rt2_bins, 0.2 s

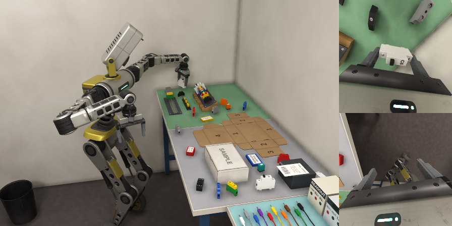R 312 -299 175, 0 0 -100, -67 -74 0, 110. L 207 735 82, -13 9 -99, -83 54 16, 80. Base. Camera 960 -1369 896, -35 83 -44, 93 37 -4

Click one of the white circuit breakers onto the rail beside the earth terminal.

0 128 128 128 128 128 128 0 125 105 155 125 125 109 92 128 128 128
